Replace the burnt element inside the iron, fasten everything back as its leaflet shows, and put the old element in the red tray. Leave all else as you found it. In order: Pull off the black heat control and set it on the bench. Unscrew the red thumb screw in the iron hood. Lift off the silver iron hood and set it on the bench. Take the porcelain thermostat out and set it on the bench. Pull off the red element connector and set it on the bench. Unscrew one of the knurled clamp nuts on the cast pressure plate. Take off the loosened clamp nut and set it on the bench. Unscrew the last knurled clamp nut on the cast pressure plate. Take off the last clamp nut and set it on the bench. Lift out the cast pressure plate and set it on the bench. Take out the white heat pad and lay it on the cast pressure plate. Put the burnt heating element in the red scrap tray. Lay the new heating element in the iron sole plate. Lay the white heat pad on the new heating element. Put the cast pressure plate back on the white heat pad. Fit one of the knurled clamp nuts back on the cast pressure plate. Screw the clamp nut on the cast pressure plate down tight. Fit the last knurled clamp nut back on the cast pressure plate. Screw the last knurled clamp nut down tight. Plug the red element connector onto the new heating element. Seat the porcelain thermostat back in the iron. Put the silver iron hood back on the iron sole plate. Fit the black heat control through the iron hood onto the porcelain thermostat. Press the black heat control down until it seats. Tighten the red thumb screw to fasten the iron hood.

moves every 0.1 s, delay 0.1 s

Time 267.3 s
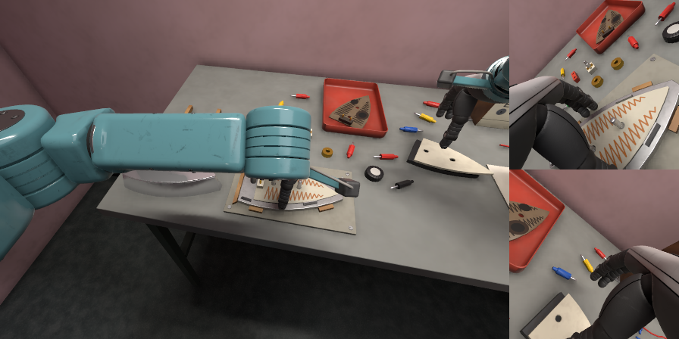C550 R602580346506600498551499586082t515498624i524595625m507596625e634530268 L517588323501600501483501402085t515504624i524404626m507403625e438546297

L463464496t500499500
L448471495e451485492
L439481493e441490485
L435486493499500501500e438494478
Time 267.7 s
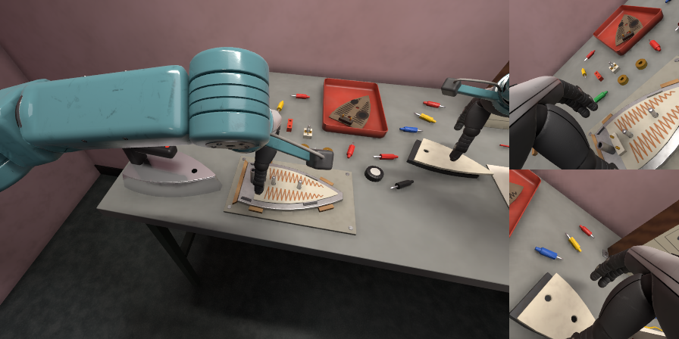C550 R604581343506600496558500581082t515498624i524595625m507596625e634531267 L504576321501600501483502402084t515503624i524404625m507403625e426541296

L434487493e439496472
Re499496501 L434488493e440496465
L434488493e442496458
L434487493e446495451
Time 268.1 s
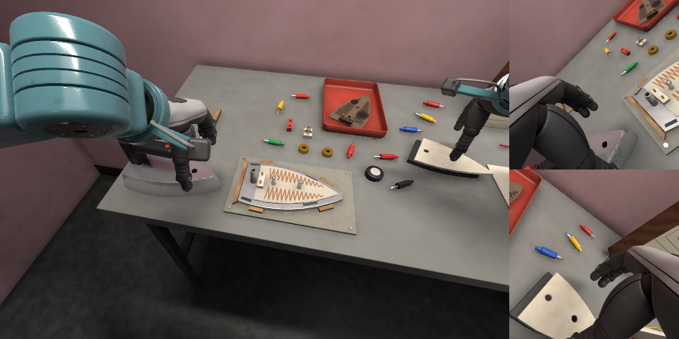C550 R604581342506600496558500581082t515498624i524595625m507596625e634529267 L473569317501600501482501402084t515503624i524404625m507403625e394538278

L435487492
L435487493499500501500
L438488494
L451496495
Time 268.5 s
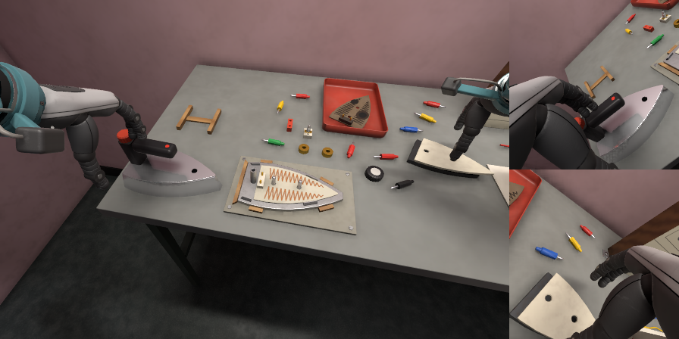C550 R604581343506600496558500581082t515498624i524595625m507596625e634529267 L445564314500600501482501402084t515503624i524404625m507403625e376537254

L467504496
L483506498
hold
hold
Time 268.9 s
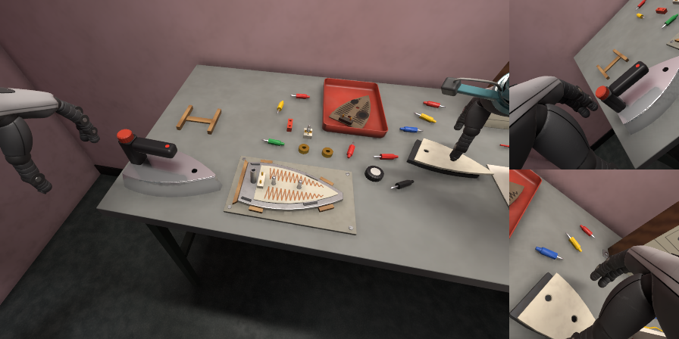C550 R604581343506600496558500581082t515498624i524595625m507596625e634529267 L433564312500600500482500402084t515503624i524404625m507403625e373537245

hold
R500510500
R500520500
R500525500
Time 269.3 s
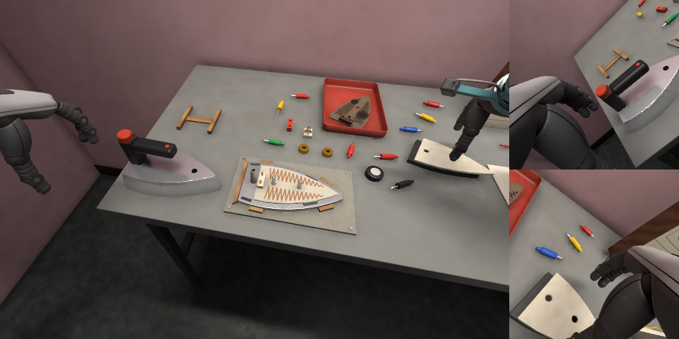C550 R604584343506600496558500581082t515498624i524595625m507596625e634530268 L433564312500600500482500402084t515503624i524404625m507403625e373537245

R500524501
R500515500500500500500
R500506500
hold
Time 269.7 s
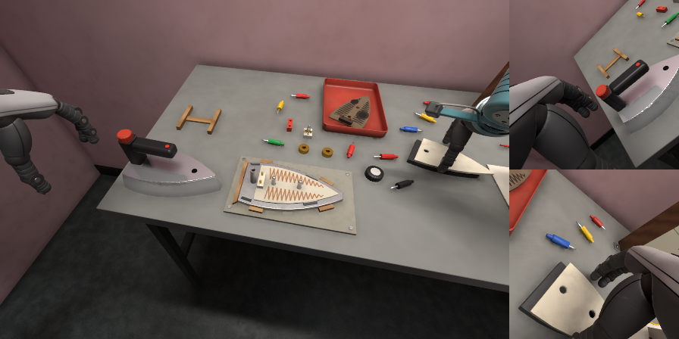C550 R604591343507600495558500581082t515498624i524595625m507596625e633532268 L433564312500600500482500402084t515503624i524404625m507403625e373537245

hold
hold
Rt500506500i500494500m500495500
hold
Ri500494500m500495500
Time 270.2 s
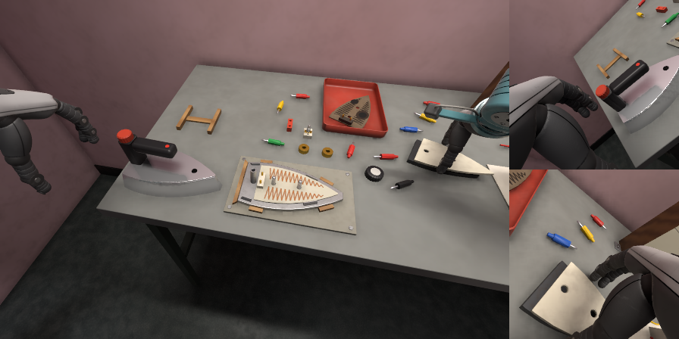C550 R604592343507600495558500581074t515502624i524591625m507592625e633532268 L433564312500600500482500402084t515503624i524404625m507403625e373537245

Rt500505500i500494500m500495500
Rt500502500i500498500m500495500
Rt499500500m500495500
Rm500495500
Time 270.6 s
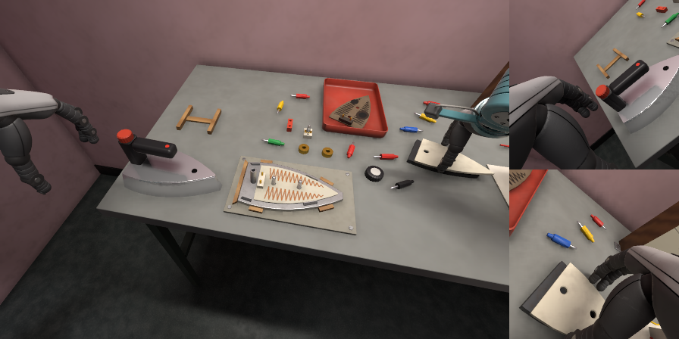C550 R604592343507600496558500581069t515504624i524589625m507586625e633532268 L433564312500600500482500402084t515503624i524404625m507403625e373537245

Rm500495500
Rt500505500i500497500m500499499
Rt501509500i500495500m500498499
hold
Rt501509500i500495500m500497500
Rm500496500
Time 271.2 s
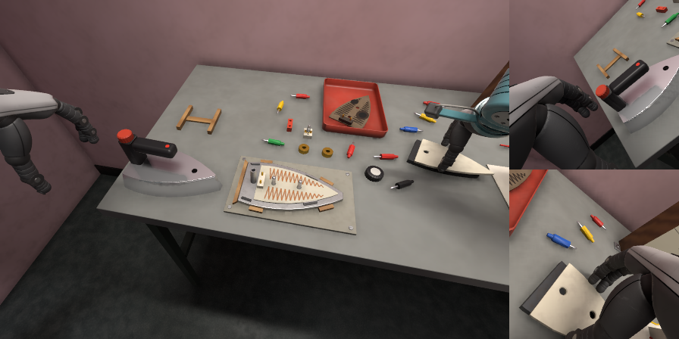C550 R604591343506600496558500581063t515507624i524586625m507584625e633532268 L433564312500600500482500402084t515503624i524404625m507403625e373537245

Rt500507500i500495500m500496500
Rt500507500i500495500m500495500
Rt500508500i500494500m500495500
Rt500509499m500494499
Rt501510499i499495500m500494499
Rt501511499i499494500m500493499
Rt501513499
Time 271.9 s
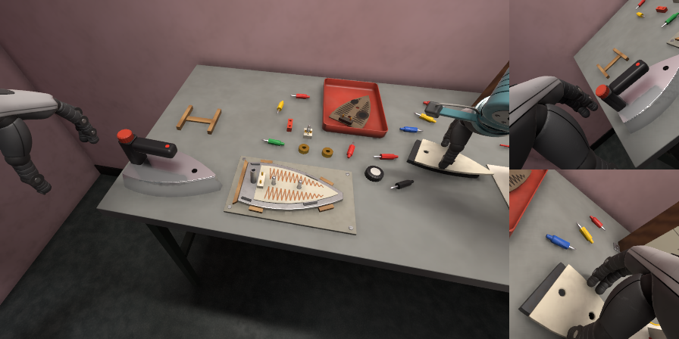C550 R604591343507600496558499581056t515511624i524581625m506581625e633532268 L433564312500600500482500402084t515503624i524404625m507403625e373537245

hold
Rt501515499i500493500m500492499
hold
Rt501517498i499492499m500491498
hold
Rt501519498i499491499m500490498
Rt501520498i499490499m500489498
Rt501521497
Rt502523497i499489499m500488498
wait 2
R500492499
R497482498
R485472497500498500500
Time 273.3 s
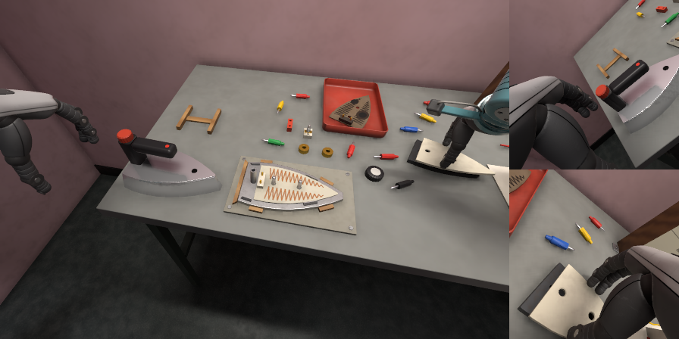C550 R604587342506600495558500581055t515511625i524581625m506581626e633531268 L433564312500600500482500402084t515503624i524404625m507403625e373537245

R471470494500495501500
R459478491500494501500
R452488489501493501500e489487519
R449494489501492501500e486486522
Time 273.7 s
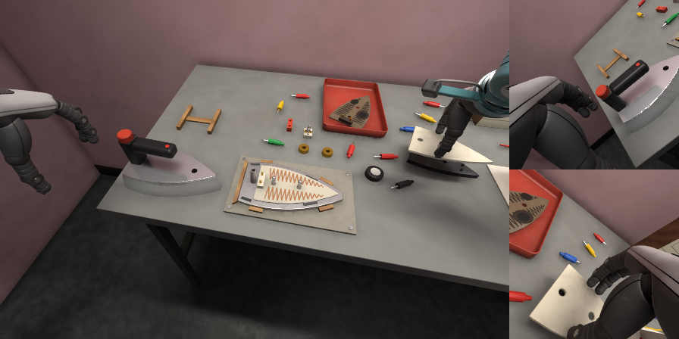C550 R588578339506600497551500586055t515511625i524581625m506581626e630527273 L433564312500600500482500402084t515503624i524404625m507403625e373537245

R448495489500492501500e484488525
R448496488500492502500e480489527
R449496488500493502500e478487527
R449494488500493502500e474486528
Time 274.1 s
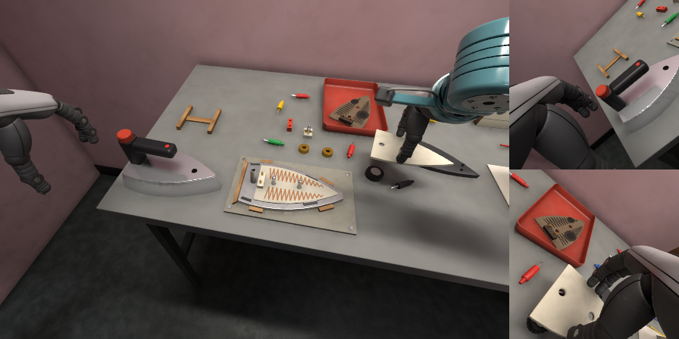C550 R566576333504600498541500591055t515511625i524581625m506581626e622521284 L433564312500600500482500402084t515503624i524404625m507403625e373537245

R449495488500492501500e469486529
R448496489500492501500e466488529
R448495489500492502500e465490527
R449495488500492502500e462488524
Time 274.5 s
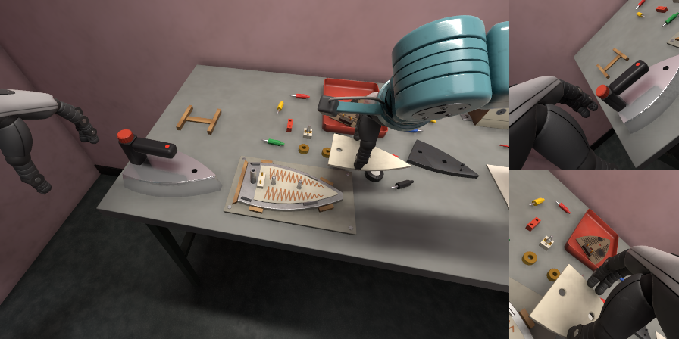C550 R544574328503600499531500595055t515511625i524581625m506581626e608516296 L433565312500600500482500402084t515503624i524404625m507403625e373537245

R450497488500492502500
R451503489501493502500
R456513490500494502500
R471522494500495501500
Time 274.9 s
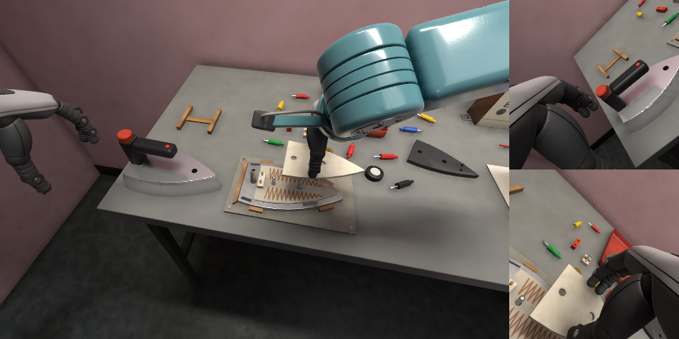C550 R524576323501600500521500598055t515511625i524581625m506581626e590515305 L433564312500600500482500402084t515503624i524404625m507403625e373537245

R487526497
R497518499
hold
hold
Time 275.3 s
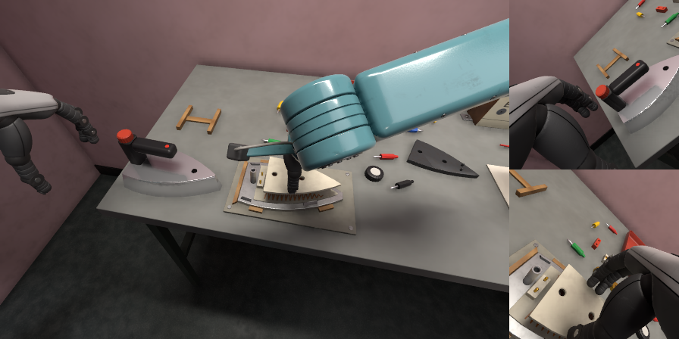C550 R521583322501600500518500598055t515511625i524581625m506581626e586519307 L433564312500600500482500402084t515503624i524404625m507403625e373537245

hold
R500500500
R499501501500501498500e494496501
R499503501
R499504501500501499500
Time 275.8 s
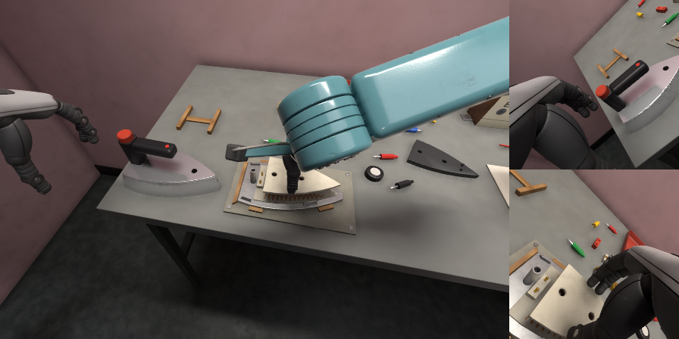C550 R520584323502600500519500598055t515511625i524581625m506581626e585518308 L433565312500600500482500402084t515503624i524404625m507403625e373537245

R500506500
R500506500
R500505500
R500505500
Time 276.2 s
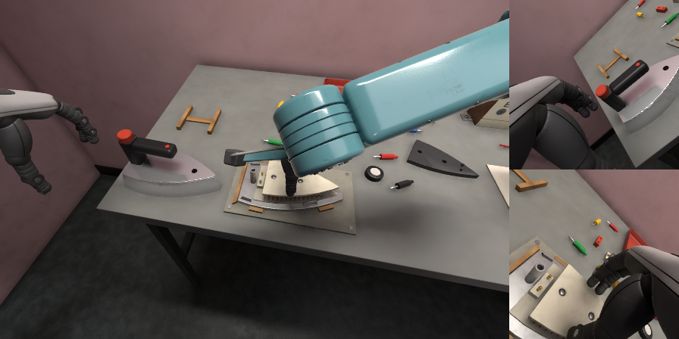C550 R520586323502600500520500598055t515511625i524581625m506581626e584520308 L433565312500600500482500402084t515503624i524404625m507403625e373537245

R500506500
R500506500
R500506500
R500505500
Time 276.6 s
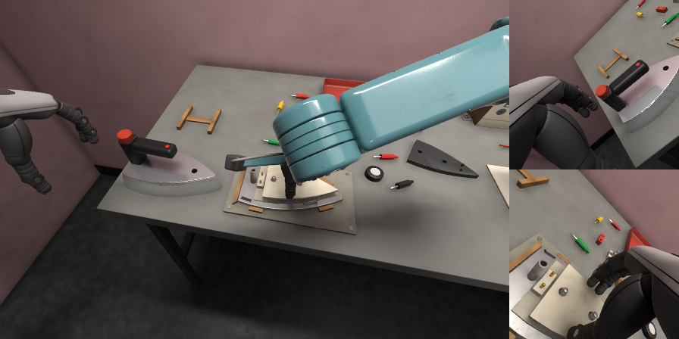C550 R520588323502600500520500598055t515511625i524581625m506581626e584521309 L433565312500600500482500402084t515503624i524404625m507403625e373537245

R500505500
R500506500
R500505500
R500500500
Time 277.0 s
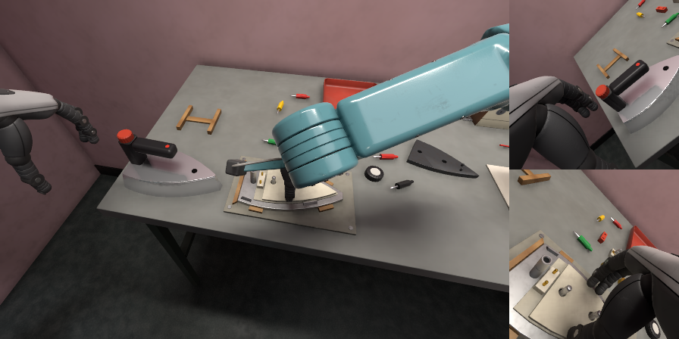C550 R520590323502600500520499598055t515511625i523581625m506581626e584522309 L433564312500600500482500402084t515503624i524404625m507403625e373537245

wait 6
Rt501517498i500493500m500492498
Rt500503500i500503500m500503499
Rt500491500i500511500m500511500
R500500500t500488500i500513500m500513500
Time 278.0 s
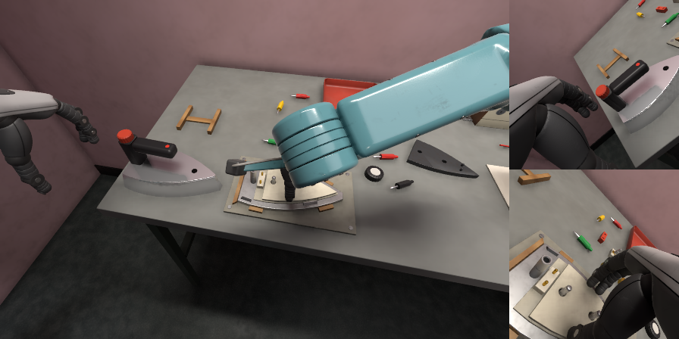C550 R520590323502600500520500598056t515512625i524582625m506582625e584522309 L433565312500600500482500402084t515503624i524404625m507403625e373537245

Rt500485499i500513499m500511500
Ri500505499m500505499
R500498500t500497500i500501500m500501500
R501489500t500501500
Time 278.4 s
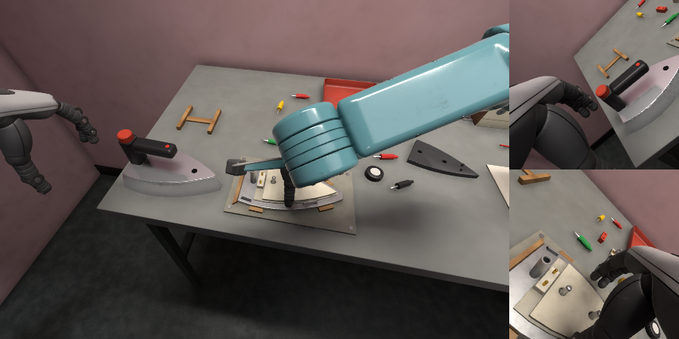C550 R520590323502600500520500598083t515497624i524596625m507595625e584522309 L433565312500600500482500402084t515503624i524404625m507403625e373537245

R504478501
R519472504500503500500i500499500
R536473509500506500500
R550485512500508500500e547495477
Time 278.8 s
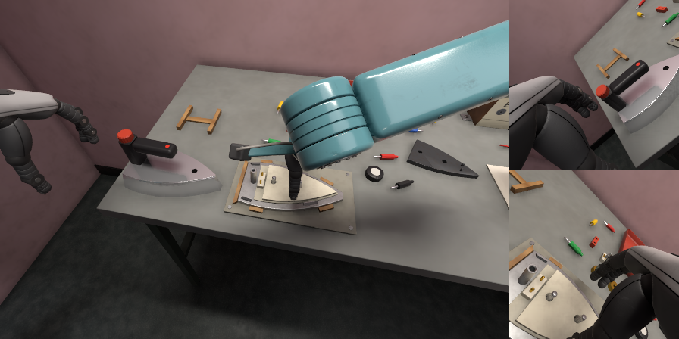C550 R526581324502600500523499597081t515499624i524595625m507594626e593517305 L433565312500600500482500402084t515503624i524404625m507403625e373537245

R558499514500508500500e552504472
R561506514500509500500e550510469
R562506515500509500500e548513465
R562505515500509500500e542514463
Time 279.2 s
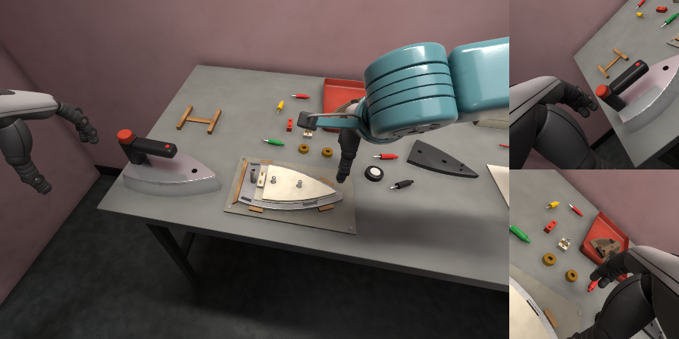C550 R550579330501600500534500594080t515499624i524594625m507594626e614520292 L433564312500600500482500402084t515503624i524404625m507403625e373537245

R562506514500509500500e537514462
R562507514500510500500e530514464
R561506515500510500500
R561505515500509500500
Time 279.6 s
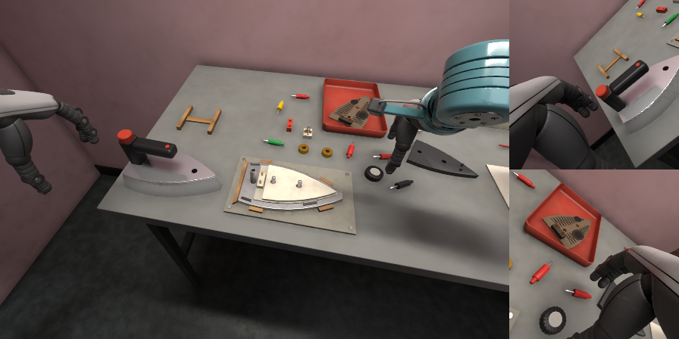C550 R576582337501600499547501588080t515499624i524594625m507594626e628527276 L433565312500600500482500402084t515503624i524404625m507403625e373537245

R559506514501508500500
R551505512501507500500
R539504509501506500500
R521502505
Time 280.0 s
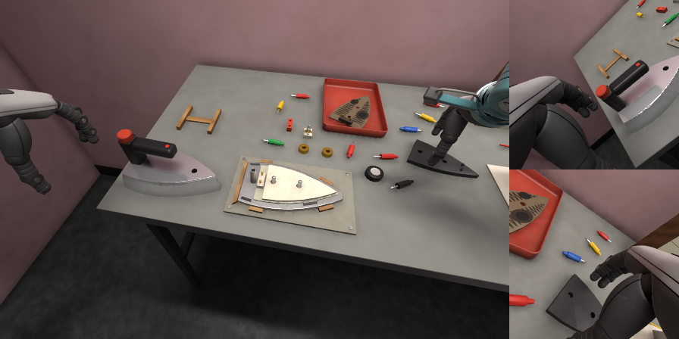C550 R599584343500600499556501583080t515499624i524594625m507594626e634531267 L433564312500600500482500402084t515503624i524404625m507403625e373537245

R507500502500502499500
hold
R499500500500500500500
hold
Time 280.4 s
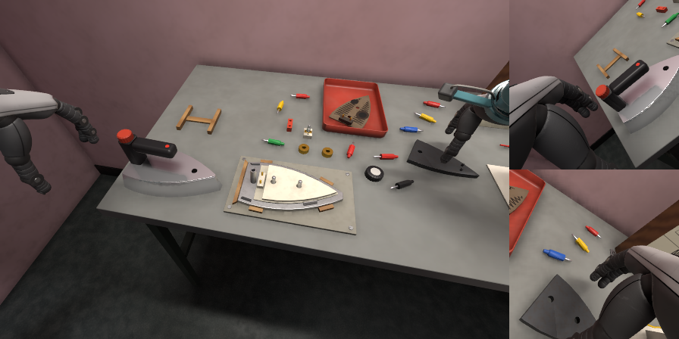C550 R602585344500600499559500581080t515499624i524594625m507594626e634532266 L433564312500600500482500402084t515503624i524404625m507403625e373537245

hold
R499510500
R498521500501499500500
R498527500
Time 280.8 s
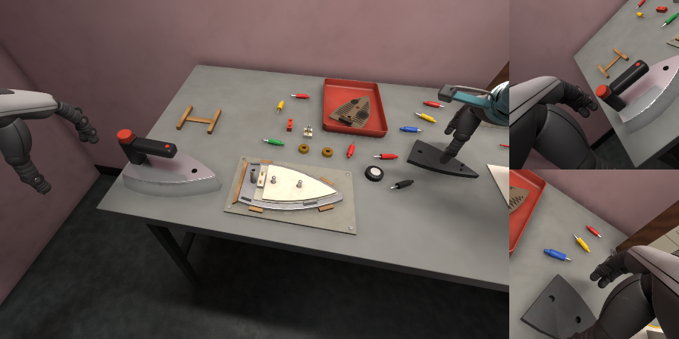C550 R602587344500600500558500581080t515499624i524594625m507594626e634532267 L433564312500600500482500402084t515503624i524404625m507403625e373537245

R499525499500499500500e499501503
R500516499
hold
hold
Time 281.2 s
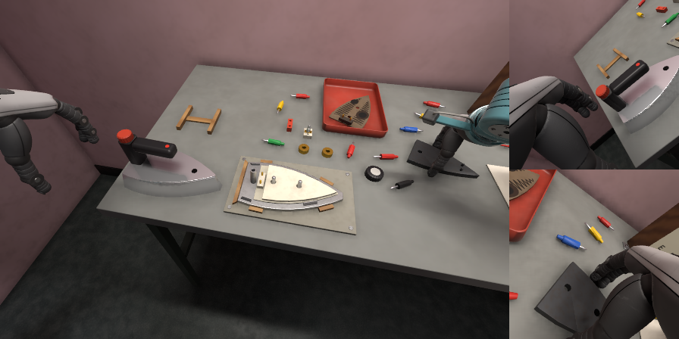C550 R602595344500600500557500582080t515499624i524594625m506594625e634533267 L433564312500600500482500402084t515503624i524404625m507403625e373537245

R500503500
hold
Rt500506500i500494500m500495500
hold
Rt500506500m500495500
